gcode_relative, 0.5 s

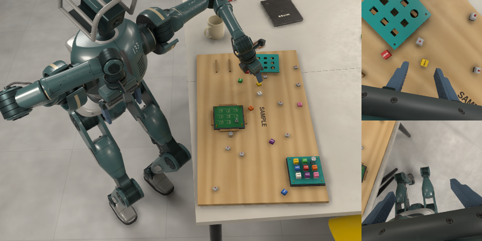R 322 -144 373, 0 0 -100, 0 -100 0, 110. L 314 500 72, 8 31 -95, 97 -23 1, 52. Base. Camera 1239 -591 1450, -53 38 -76, 66 75 -8

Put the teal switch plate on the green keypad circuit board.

T2 G91 G1 X-46.6 Y108.8 Z-6.5 A9.2 B-2.2 C-29.3 S51.8
